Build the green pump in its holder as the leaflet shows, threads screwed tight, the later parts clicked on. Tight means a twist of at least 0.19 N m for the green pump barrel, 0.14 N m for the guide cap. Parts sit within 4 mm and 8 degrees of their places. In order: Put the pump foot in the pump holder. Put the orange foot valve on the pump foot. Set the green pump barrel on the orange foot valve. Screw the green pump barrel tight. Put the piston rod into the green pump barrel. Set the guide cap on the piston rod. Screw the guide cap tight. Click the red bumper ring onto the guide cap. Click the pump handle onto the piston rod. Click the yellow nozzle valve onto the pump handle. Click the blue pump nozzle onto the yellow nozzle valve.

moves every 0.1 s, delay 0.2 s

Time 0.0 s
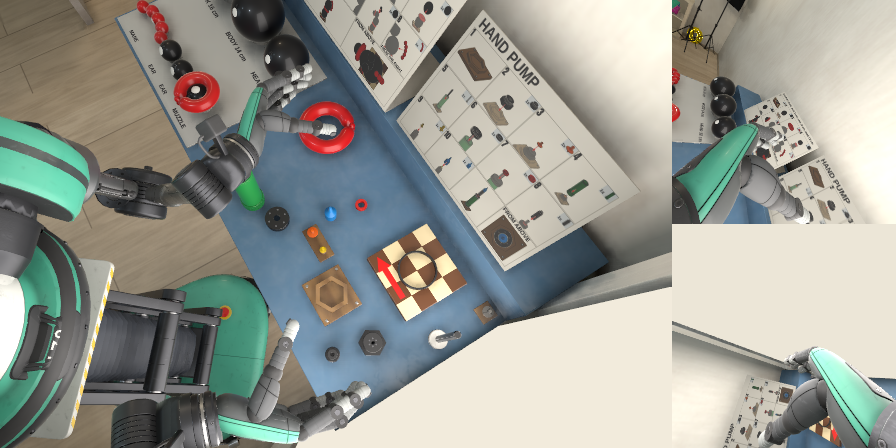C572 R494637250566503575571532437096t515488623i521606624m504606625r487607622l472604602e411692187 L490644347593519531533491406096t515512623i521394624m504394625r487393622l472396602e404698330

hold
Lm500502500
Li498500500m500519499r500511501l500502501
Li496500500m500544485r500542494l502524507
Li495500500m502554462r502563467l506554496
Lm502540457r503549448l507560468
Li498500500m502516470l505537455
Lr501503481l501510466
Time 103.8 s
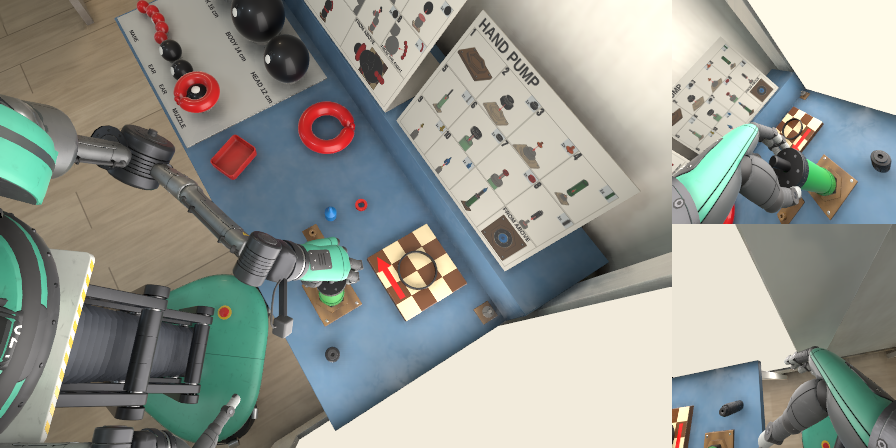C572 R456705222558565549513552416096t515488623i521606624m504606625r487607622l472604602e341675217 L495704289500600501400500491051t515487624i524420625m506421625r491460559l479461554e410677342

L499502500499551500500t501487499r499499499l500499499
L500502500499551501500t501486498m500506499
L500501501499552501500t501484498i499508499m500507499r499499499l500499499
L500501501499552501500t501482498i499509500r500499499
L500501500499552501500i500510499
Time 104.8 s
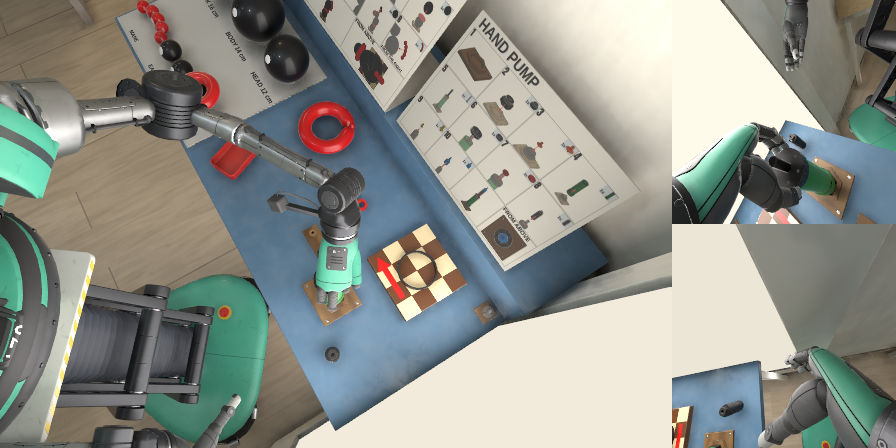C572 R456704222558565549513552415096t515488623i521606624m504606625r487607622l472604602e341675217 L495704289501600500525500597051t515488625i524420625m506421625r490457556l478458551e434658350

L500500500500518501500
hold
L499500500501501500500t501484498i499508499
hold
Lm501507499
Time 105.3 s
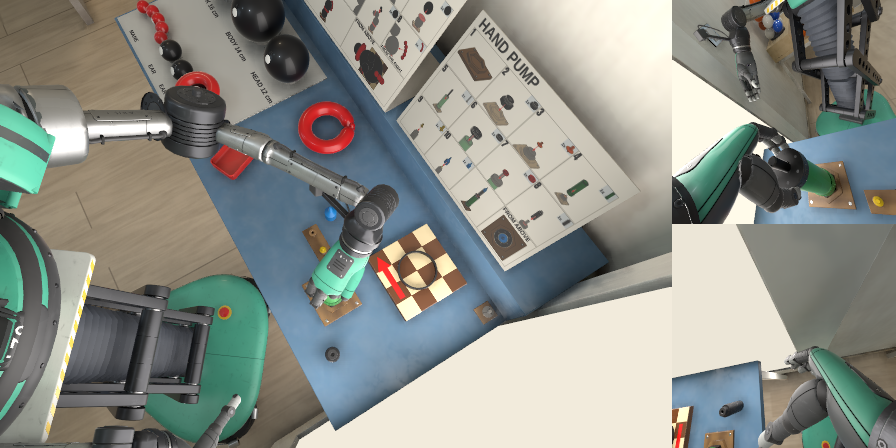C572 R457705222558565549513552415096t515488623i521606624m504606625r487607622l472604602e341675217 L495704289500600499560500580051t514488624i524420625m506421625r490457556l478458551e440656344

Lt501488499i499506500m500505499
L500500500500501500500t500496500i500502500m500502500
L500500501500500500500t500501500i500499500m499500500
L500500500500489500500t500501500i500499500m500499500
L500500500500476500500t500501500i500498500m500498500
L500500500499462500500t500502500i500498500m500497500
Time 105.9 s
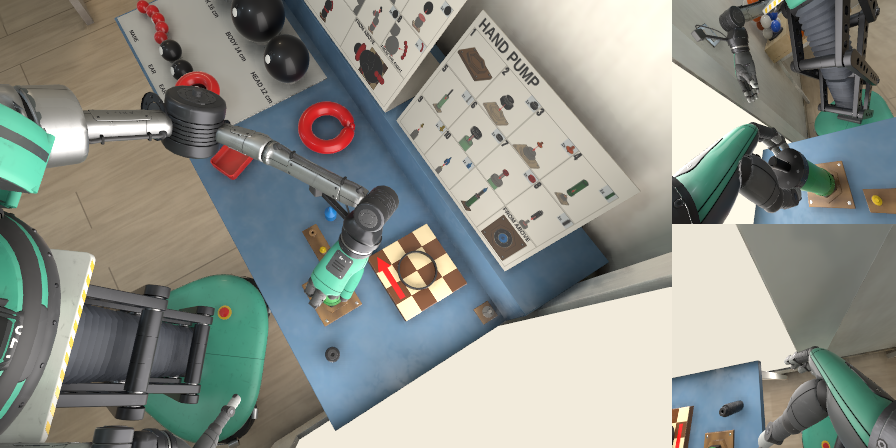C572 R456705222558565549513552415096t515488623i521606624m504606625r487607622l472604602e341675217 L495704289501600500559500580054t514489625i524419625m506420625r490457556l478458551e439656345

L500500501499453500500t500504500i500496500m500495500r500501501l500501501
L500500501500449500500t501503500r500500503
L500499500500448500500t501501500r500502506l501502505
L500499499500448499500r500501503l501501504
L500499499499448499500r500503504e470509511
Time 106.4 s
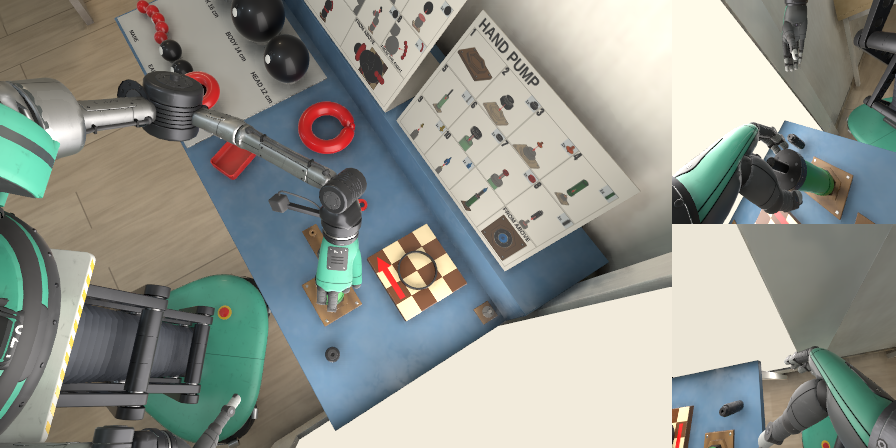C572 R456704222558565549513552415096t515488623i521606624m504606625r487607622l472604602e341675217 L495704289500600501498499600062t514493625i524415625m506415625r490457557l478459551e428660355

L500499499499448499500r500502504l501501503
L500500499500448499500
L501500500501448499500l500501502
L502499500501448499500r500499501l500500502
L502499500501448499500r500499501
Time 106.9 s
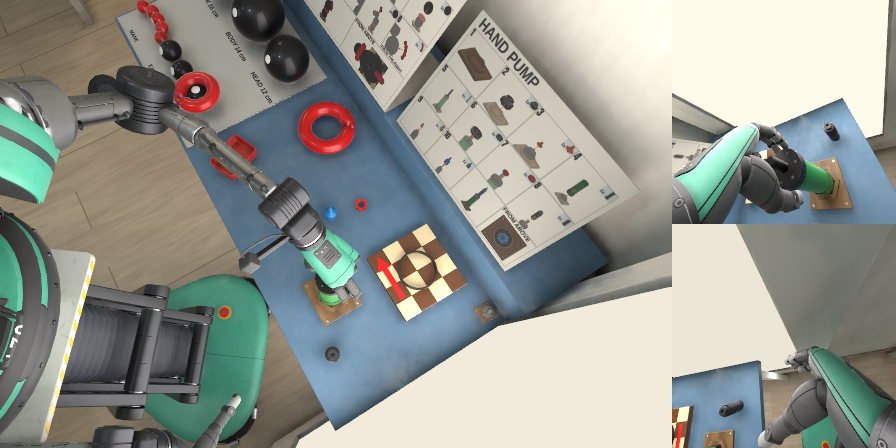C572 R456704222558565549513552415096t515488623i521606624m504606625r487607622l472604602e341675217 L495704289500600500415500552063t515493624i524414625m506415625r490461565l479461558e412668357

L501500499501448500500
L500500499501448500500r500500501
L500499499501448500500
L499499499501448500500
L499499500502450500500
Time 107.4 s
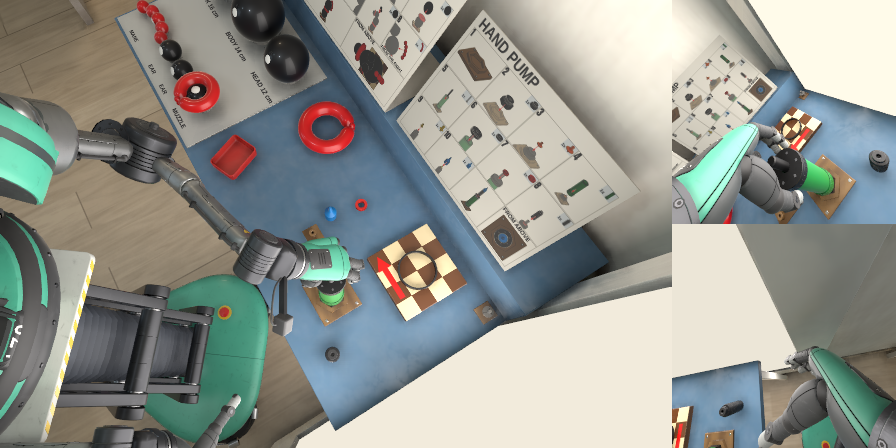C572 R456704222558565549513552415096t515488623i521606624m504606625r487607622l472604602e341675217 L495704289500600499407500464063t515493624i524414625m506415625r490460566l479461559e412679334

L499499500502457500500
L499499500501467501500
L499500500501482501500
hold
L500500500500499500500
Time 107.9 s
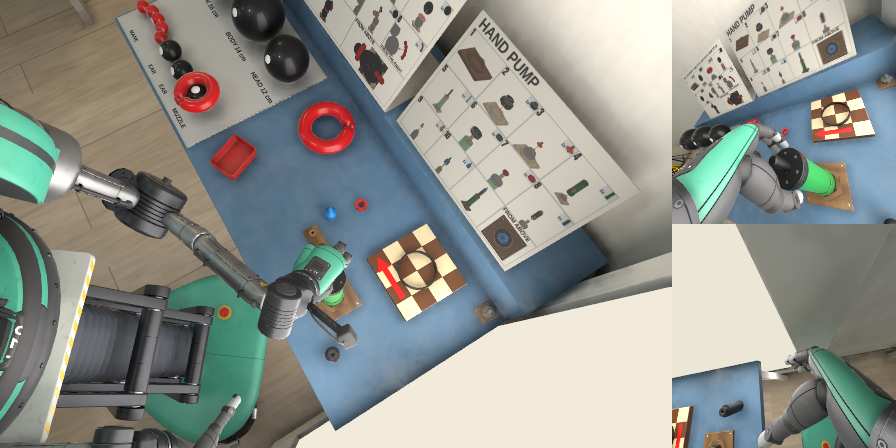C572 R457705222558565549512552415096t515488623i521606624m504606625r487607622l472604602e341675217 L495705289501600499455500410063t515493624i524414625m506415625r490460566l479461559e418680315

hold
hold
L500500499501499500500t500498500i500503500m500503500e498500495
Lt500495500i500505500m500505500e498501493
L499500500500499500500
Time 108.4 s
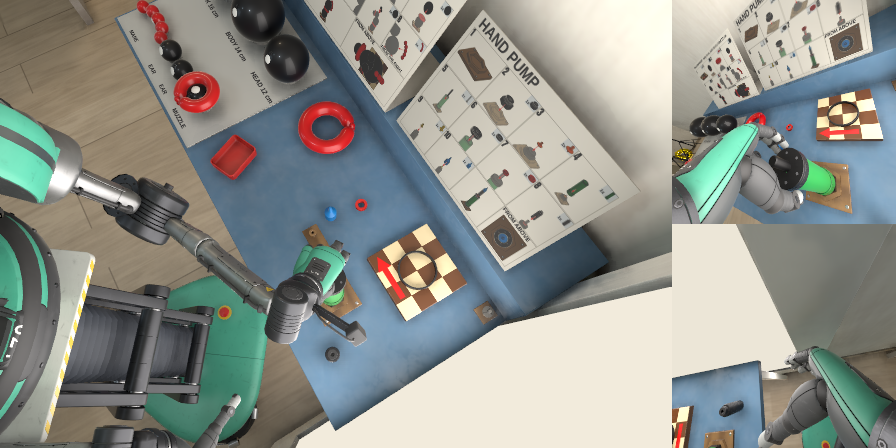C572 R456704222558565549513552415096t515488623i521606624m504606625r487607622l472604602e341675217 L495705290501600500458500409063t515493624i524414625m506415625r490460566l479461559e418680314

Lt500496500i500505500m501504500
L500499500t500499500i500501500m500501500
L500500500500502500500t501488499i500505500m500505499r500500498l500499499
L500500499500512500500t502475496i499511498m500511497r500500497l500500498
L500500500500524500500t502468493i499515498m500515496l501500497
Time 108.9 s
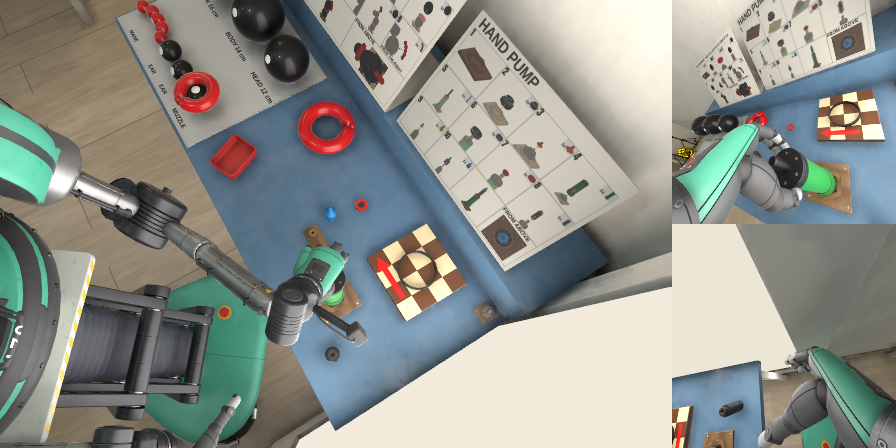C572 R456704222558565549513552415096t515488623i521606624m504606625r487607622l472604602e341675217 L495705290501600500459500409055t515489625i524419626m506419625r490460566l479461559e417681313

L501500500500537500500t502471494r500500497l501500497
L501501500500546500500t501472494i499516498m500515497r500500497
L501501500500551500500t501475495i499514498m500514497r500500497l500500498e486494552
L500501500500552500500t500479497i499512499m500511498r500500497l500500498
L500501500499551500500t500482498i499510499m500509499l500499498
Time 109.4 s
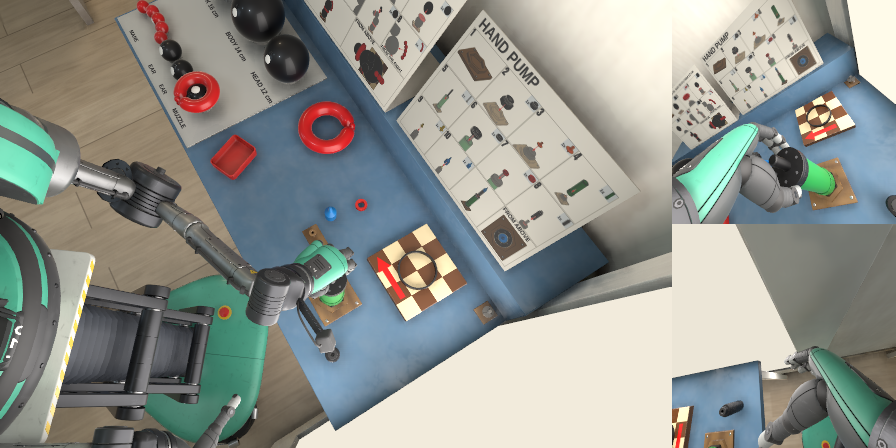C572 R456704222558565549513552416096t515488623i521606624m504606625r487607622l472604602e341675217 L495705289500600500421500439051t516486624i524420625m506420625r490460562l479461556e412682325

L500501500499551501500t500485498i499508499m500508499r500499497l500499498
L500501500499552501500t500487499m500507499l500499498
L500501500499552500500t501488499i499506500m500506499
L499501501499551500500t501487499r499499499l500499499
L499501501499551500500t501484498i499507499m500507498
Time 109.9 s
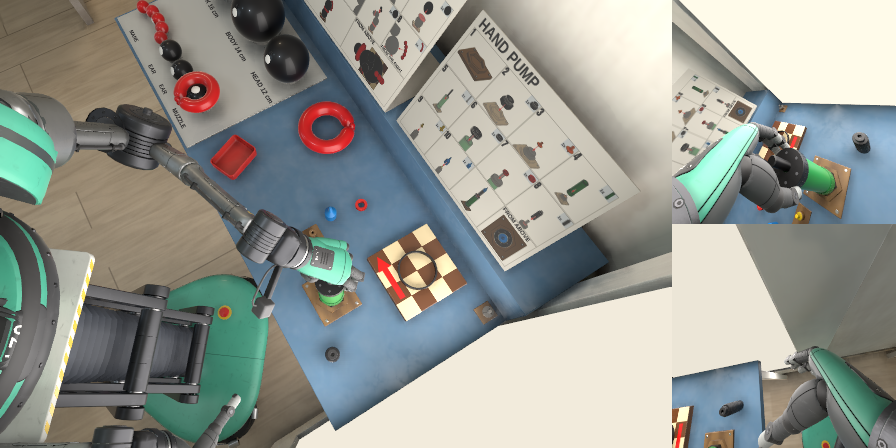C572 R456705222558565549513552415096t515488623i521606624m504606625r487607622l472604602e341675217 L495704288500600501406500534052t515488625i524420625m506420625r491459557l479460552e411671353

L500501501499552501500t501483498i499509499m500508499r499499499l500499499
L500501500499552501500t501482498r500499499
L500501500499552501500t501481497i499509499m500509498r500498499
L500501500499552501500m500509498
L500501500500552501500
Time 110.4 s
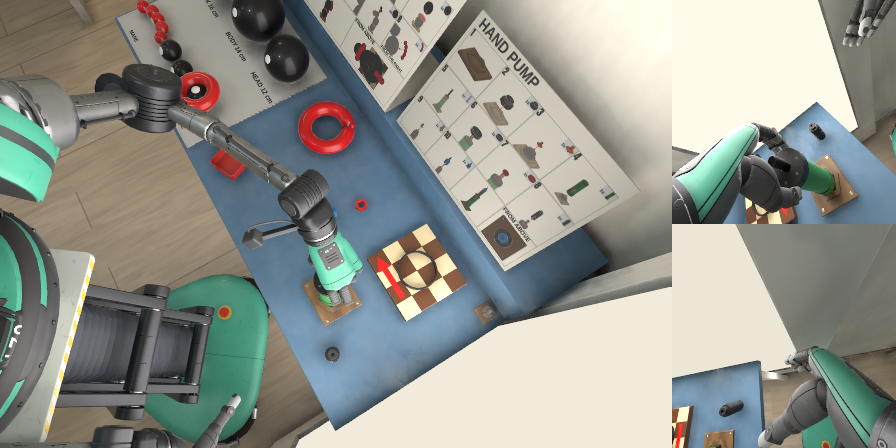C572 R456704222558565549513552415096t515488623i521606624m504606625r487607622l472604602e341675217 L495704288501600501469500595052t515488624i524420625m506421625r490458556l478458551e423661358

L500501500500550501500t500482498
L500500500500542501500
L500500500500532501500
L500500501500518500500
L499500500500507500500
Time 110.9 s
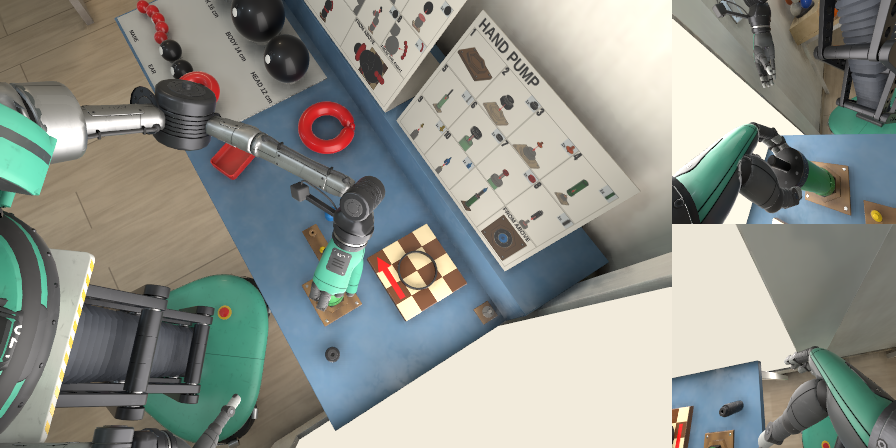C572 R456705222558565549512552415096t515488623i521606624m504606625r487607622l472604602e341675217 L495705289501600500545500589052t515488624i523420625m506421625r490457556l478458551e437657347

hold
L500500500
Lt500487499i500506500m500506499
L500500500500501500500t500496500i500502500m500502500
L500500500500500500500t500501500i500499500m500499500
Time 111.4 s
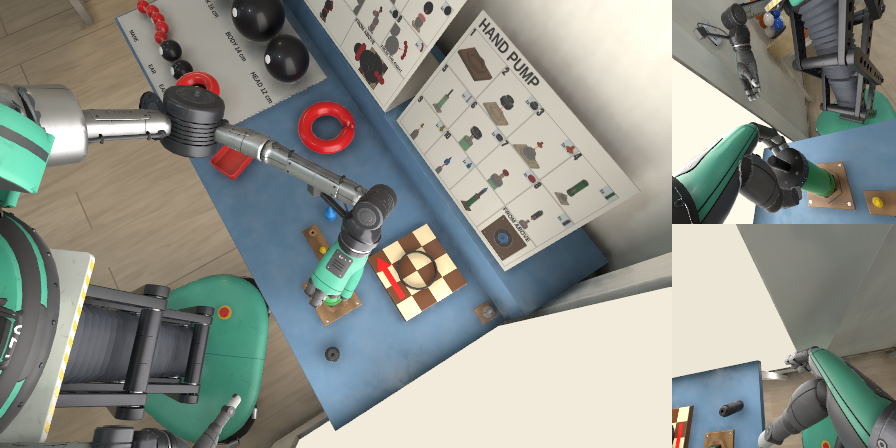C572 R456704222558565549513552415096t515488623i521606624m504606625r487607622l472604602e341675217 L495705289501600499559500581052t515488624i523420625m506421625r490457556l478458551e440656344

L500500500500489500500t500501500i500499500m500499500
L500500500500476500500t500501500i500498500m500498500
L499500500500462500500t500502500i500497500m500498500
L499500500500453500500t500504500i500496500m500495500r500501501l500501501
L500499500500449500500t500503500r500501502
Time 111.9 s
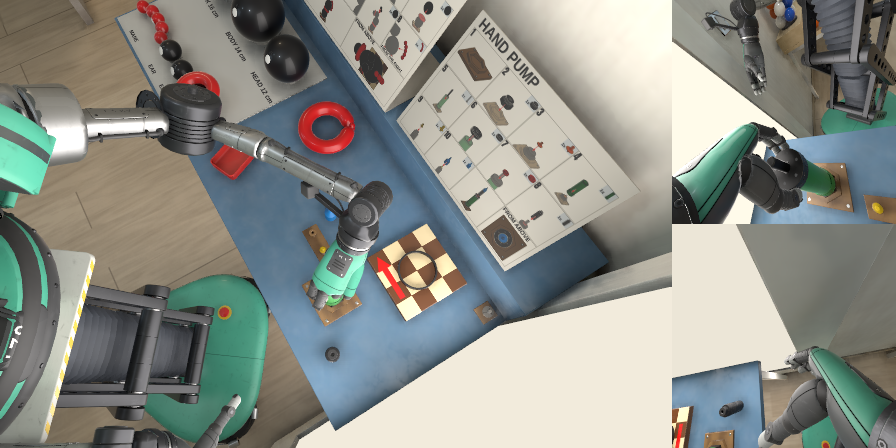C572 R457705222558565549513552416096t515488623i521606624m504606625r487607622l472604602e341675217 L495705289500600500540500592057t515490624i524418626m506419625r490457556l478458551e434658350

L500499500500448500500t500501500i500498500r500502506l500501504
L500499500499448499500t500499500r500501504l501501503e467507518
L500499500499448499500r500501506l501501506
L500499500500448499500r500501505
L501499500500448499500r500501503l500501504e480520489
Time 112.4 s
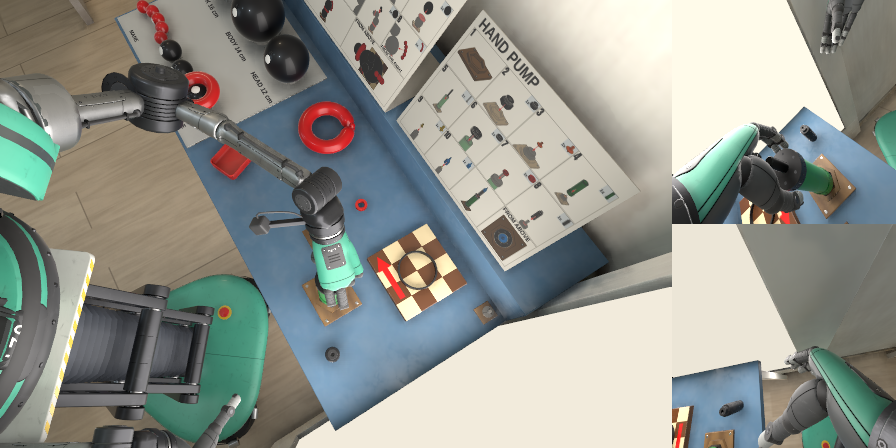C572 R456704222558565549513552416096t515488623i521606624m504606625r487607622l472604602e341675217 L495705289500600500453500588063t515493624i524414626m506414625r490459561l478460554e417662360

L501500499500448499500r500500502l500500502
L501500499500448499500
L501499500501448500500
L501500500501448500500
L501500499502448500500
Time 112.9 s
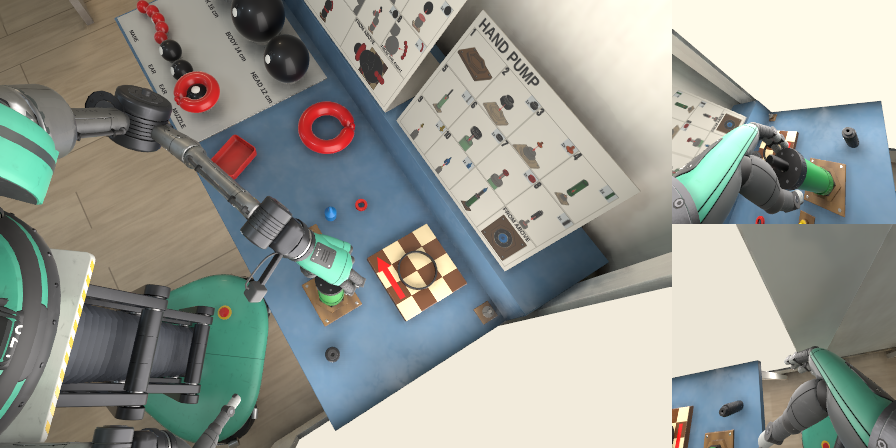C572 R456704222558565549513552415096t515488623i521606624m504606625r487607622l472604602e341675217 L495705289500600499403500525063t515492624i524414626m506414625r490460566l478461559e410672353

L500500499502448500500
L499499499501448500500
L499499499501450500500e516503450
L499499500501457501500
L499499500501467501500
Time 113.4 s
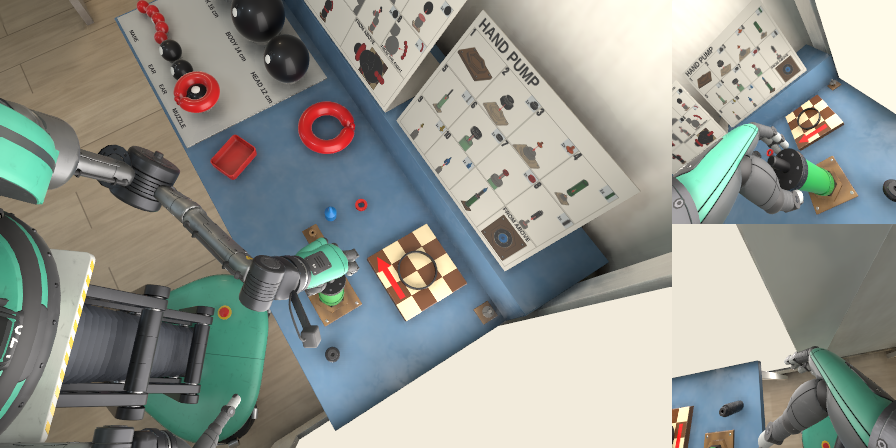C572 R456704222558565549513552415096t515488623i521606624m504606625r487607622l472604602e341675217 L495705289501600498427500431063t515492624i524414626m506414625r490460566l478461560e414681322

L499500500501482501500
Le502499489
L500500500501499500500
hold
hold
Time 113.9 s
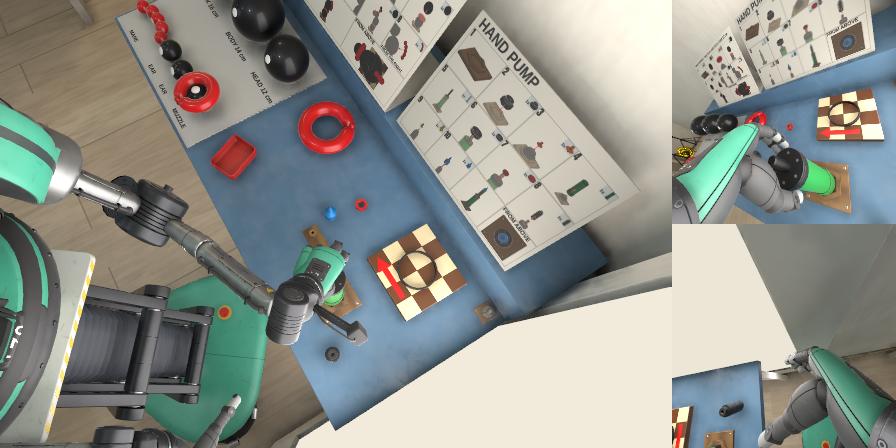C572 R457705222558565549513552415096t515488623i521606624m504606625r487607622l472604602e341675217 L495705290500600500459500409063t515492624i524414626m506414625r490460566l478461560e417680313

L500500500500499501500t500498500i500502500m500503500
Lt500495500i500505500m500505500
L500499500500499500500m500505500
Lt500496500i500505500m500505500
Lt500496500i500502500m500502500
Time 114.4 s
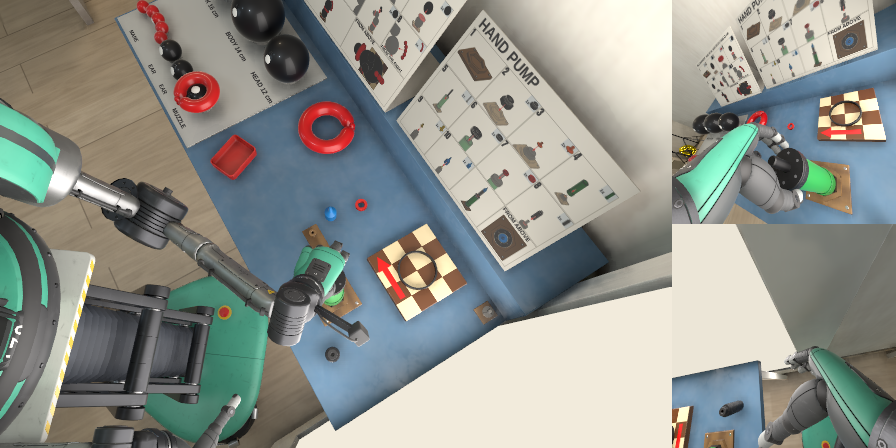C572 R456705222558565549513552415096t515488623i521606624m504606625r487607622l472604602e341675217 L495705290500600500460500408058t515491624i524417626m506417625r490460566l478461560e417680312

L500500500500502500500t501483498i499507499m500507498r500500498l501500498
L500500499500512500500t502471495i499513498m500512497r500500497
L500500499500524500500t502469493i499515498m500514496r500500497l501500497
L500500500500537500500i498517497m500515496r500500497
L501501501500546500500t501474495i498515498m500514497r500500497l500500498
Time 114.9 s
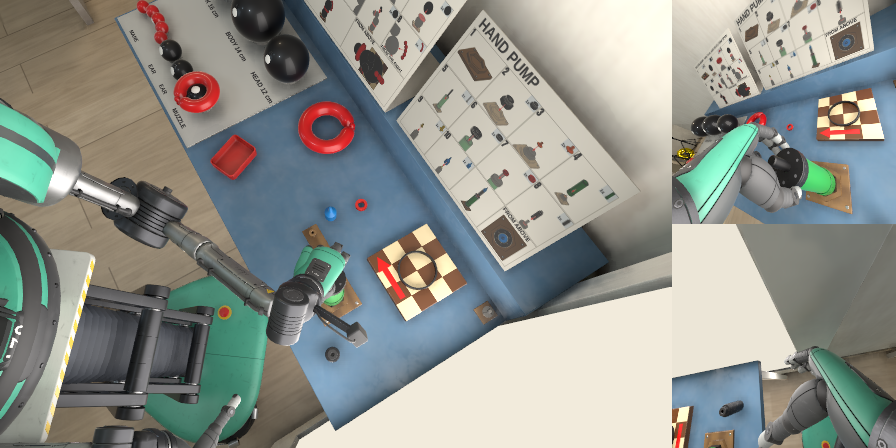C572 R457705222558565549513552415096t515488623i521606624m504606625r487607622l472604602e341675217 L495705289500600500455500411051t515487624i524420625m506420625r490460564l479461558e417681314

L500501500499551500500t501478496i498513499m500512498r500500497l500500498
L500501500499552500500t500481497i499510499m500510498r500500497l500500498
L500501500499552500500t500485498i499508499m500508499l500499498
L500501500500551500500t500488499i499507499m500506499r500499497l500499498
L500501500499551500500t500489499i499506499m500505499l500499498
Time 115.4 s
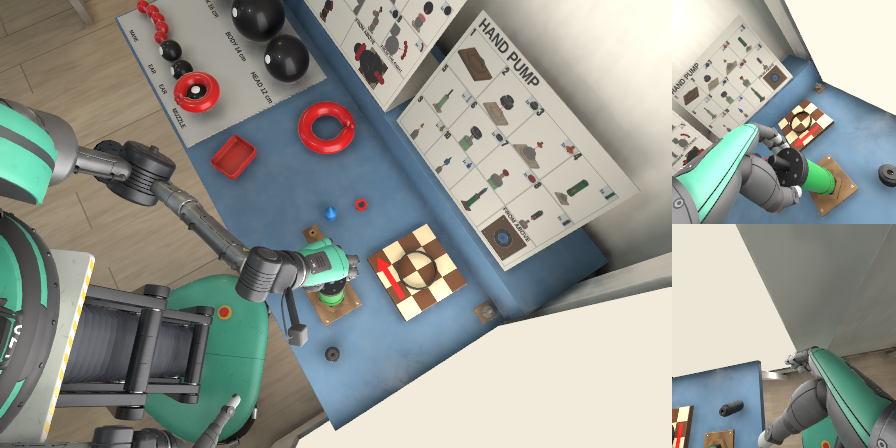C572 R456704222558565549513552416096t515488623i521606624m504606625r487607622l472604602e341675217 L495705289500600500405500469051t515487624i524420626m506421625r490460560l479460554e410680335

L499501500499552500500l500499498
L499501500499552501500t500485498i500508499m501507499r499499499
L500501500499551501500t501483498i499509500m501508499l500499499
L500501501499551501500t501482497i499509499r500499499
L500501501499552501500m500509498r500498499
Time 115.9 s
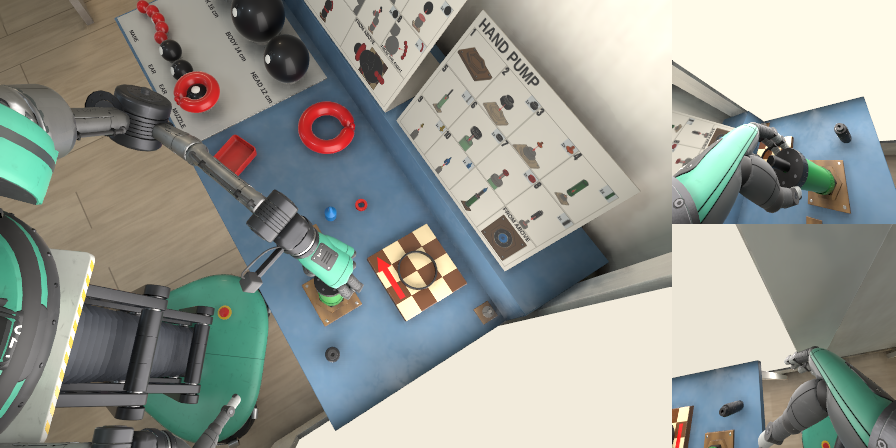C572 R456704222558565549513552415096t515488623i521606624m504606625r487607622l472604602e341675217 L495705288500600501418500557052t515487624i524420625m506421625r490459557l478459551e412669356

L500501501499552501500t501482498
L500501500499552501500
L500501500499552501500
L500501500500550501500t501483498m500507499
L500500500500543501500
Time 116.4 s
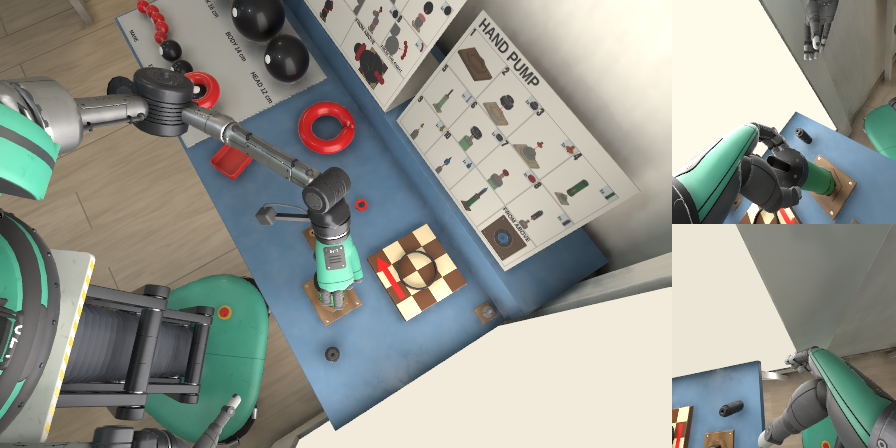C572 R456704222558565549513552415096t515488623i521606624m504606625r487607622l472604602e341675217 L495705289501600500495500600051t515487624i524420625m506421625r490457556l478458551e426661356

L499500500500533501500
L499500500500518500500
hold
L500500500500501500500
L500500500
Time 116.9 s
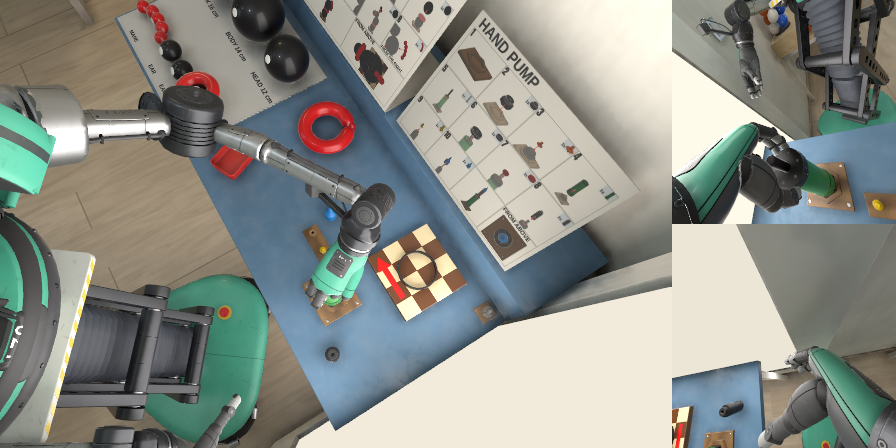C572 R457705222558565549512552415096t515488623i521606624m504606625r487607622l472604602e341675217 L495705289501600500557500582052t515487624i524420625m506421625r490457556l478458551e439657345

hold
Lt500487499i499506500m500506499
L500500500500501500500t500496500i500502500m500502500
L500500500500499500500t500501500i500499500m500499500
L500500500500489500500t500501500i500499500m500499500
L500500500500475500500t500501500i500498500m500498500
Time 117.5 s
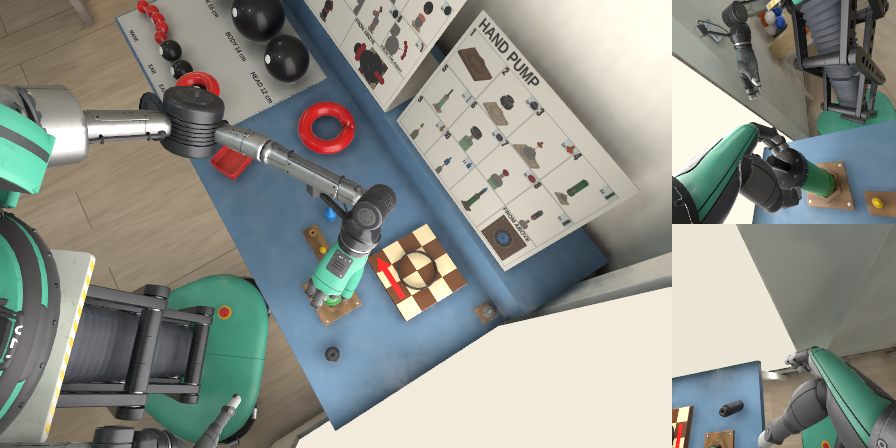C572 R456705222558565549513552415096t515488623i521606624m504606625r487607622l472604602e341675217 L495705289501600500558500581053t515488624i524420625m506421625r490457556l478458551e439657344

L500500501500461500500t500502500i500498500m500497500
L500500500500451500500t501504500i500496500m500495500r500501501l500501501
L499500500500446500500t500503500r500500503
L499499500499446500500t500501500r500501504l501502505
L500499500499446499500r500503505l501501503e467507517
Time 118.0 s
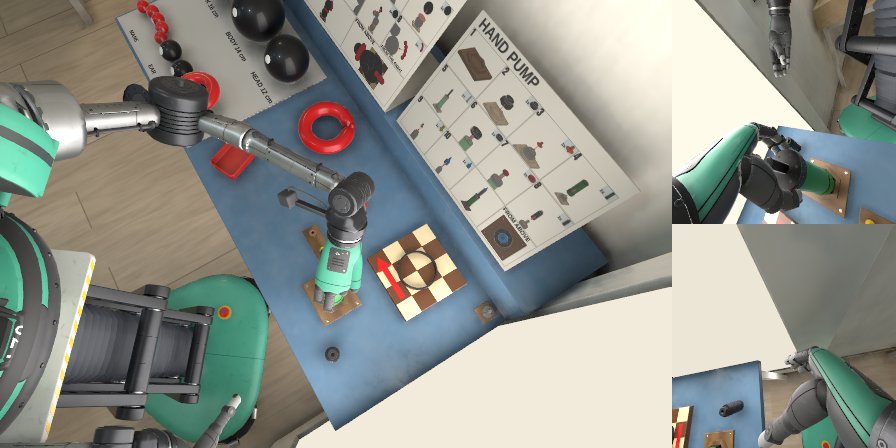C572 R456705222558565549513552416096t515488623i521606624m504606625r487607622l472604602e341675217 L495705289500600501502499600061t515492624i524416625m506416625r490457556l478459551e426661356

L501499500500446499500m501500500r500502506l501501506
L501499499500446499500r500500503e475517495
L501499499500446499500r500500503l500501504
L501500499500445499500r500500502
L501500500501445499500
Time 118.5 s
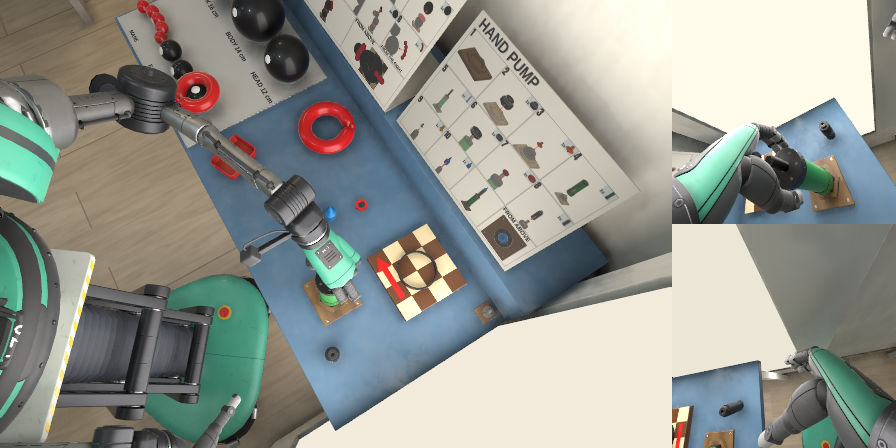C572 R456704222558565549513552415096t515488623i521606624m504606625r487607622l472604602e341675217 L495705289500600500420500560063t515493624i524415625m507414625r490459564l479461558e412667357

L501499500501445499500r500500501
L501499500501446500500
L500499499501446500500
L499500499502446500500
L499500500502445501500e518505445
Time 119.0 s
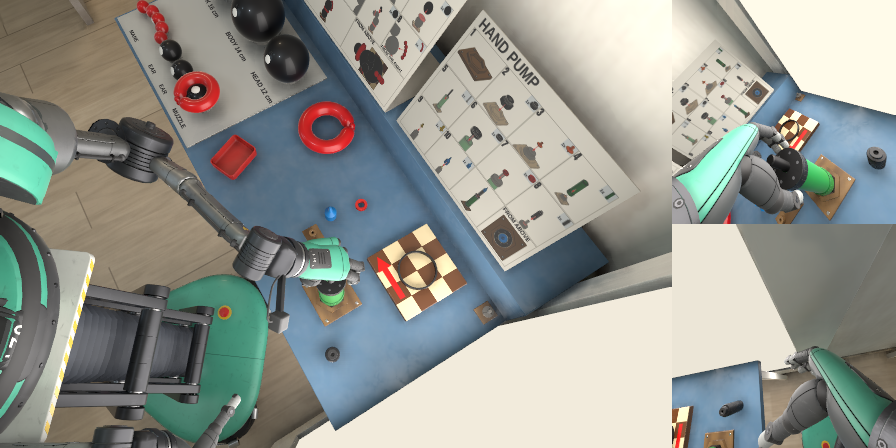C572 R456705222558566549513552415096t515488623i521606624m504606625r487607622l472604602e341675217 L495705289500600498405500468063t515493624i524414625m507414625r490459566l478461560e411680334

L499499500501447501500
L500498500501455500500e511498445
L500499499501466500500e499497442
L499500499501481501500e496497459
L498500499
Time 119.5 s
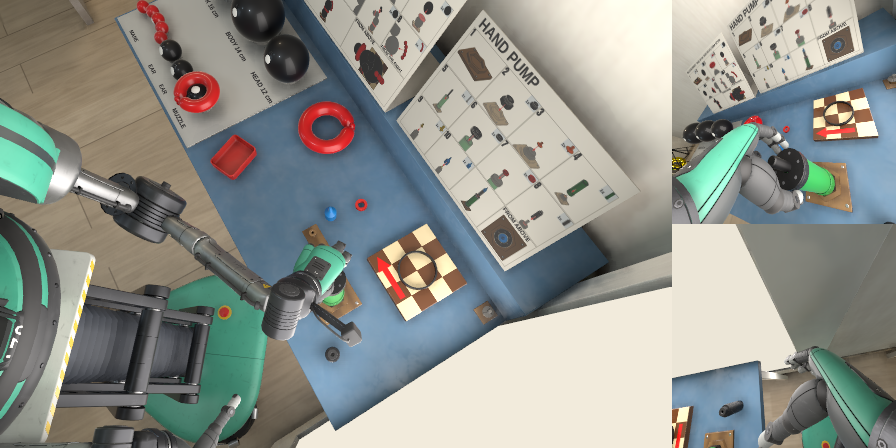C572 R457705222558566549512552415096t515488623i521606624m504606625r487607622l472604602e341675217 L495705290501600499464499407063t515493624i524414625m507414625r490459566l478461560e416681306

hold
hold
L500500500500499500500t500497500i500503500m500503500
L500500499500498500500t500495500i500505500m500505500
L500499499i500505500m500505500
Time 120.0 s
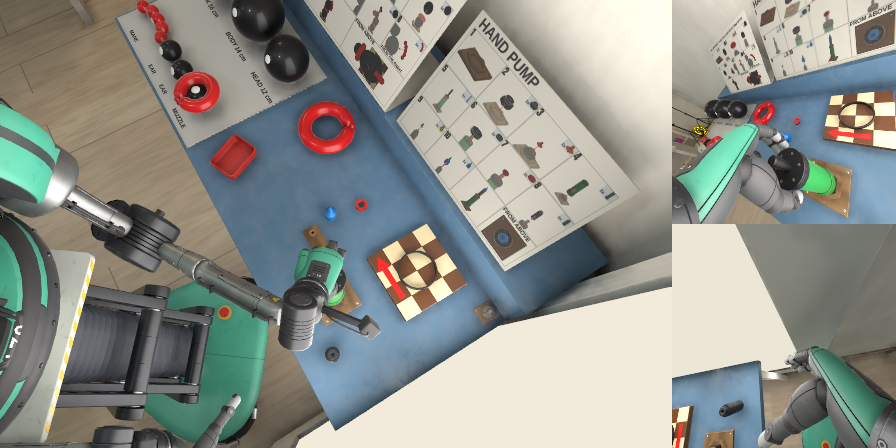C572 R456704222558565549513552415096t515488623i521606624m504606625r487607622l472604602e341675217 L495705290500600500474500403063t515492624i524415625m507414625r490459566l478461560e415680302

Lt500496500i500505500m500505500
Lt500495500i499503500m500502500
L500500500500502500500t501482498i499508499m499507498r500500498l501499498
L500500500500512500500t502470494i499513498m499512497r500500497e498503516
L500500500500524500500t502468493i499515498m500514496r500500497l501500497
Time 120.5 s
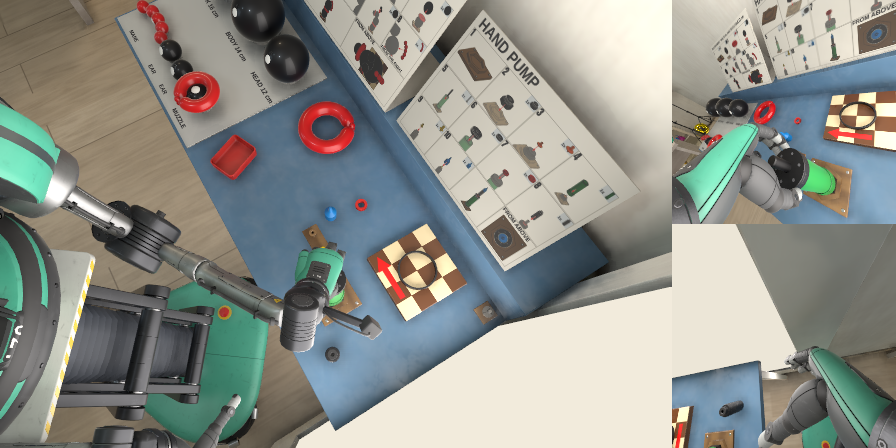C572 R456705222558565549513552415096t515488623i521606624m504606625r487607622l472604602e341675217 L495705290500600500475500403053t515488625i524420625m506420625r490459565l479461559e415680302

L500500501500537500500i499517497m500515496r500500497l501500497
L500501500500546500500t502474495i498515498m500514497r500500497e483507545
L500501500500551500500t502478496i498513499m500512498r500500497l500500498e487501557
L501501500500551500500t501482497i498510499m500509498r500500497l500500498
L501502500499551500500t501485498i499508499m500507499l500500498
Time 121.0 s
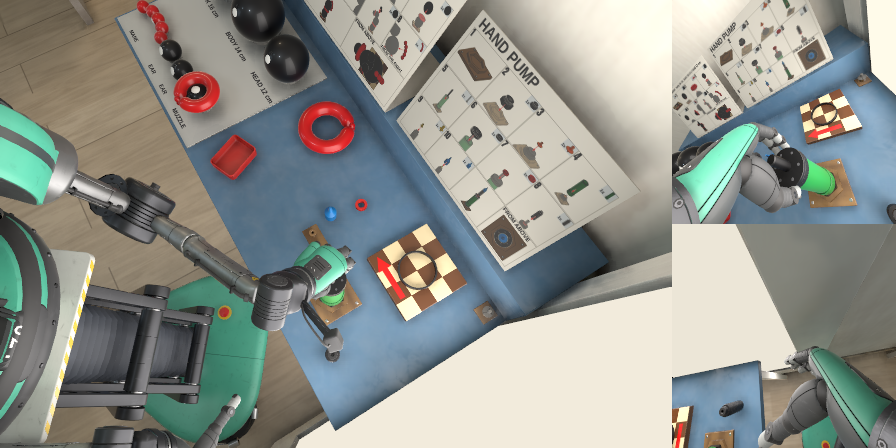C572 R456705222558565549513552416096t515488623i521606624m504606625r487607622l472604602e341675217 L495705289500600501421500439051t515487624i524420625m506421625r490460561l479461555e410683322

L500502499499551500500t500487499i499507499m500506499r500499497l500499498e493487553
L499502499499552500500t500488499l500499498
L499502500499552501500t501486499
L500502501499552501500t501483498i500508499m501507499r499499499l500499499
L500502501499551500500t501481497i499509499m501508498
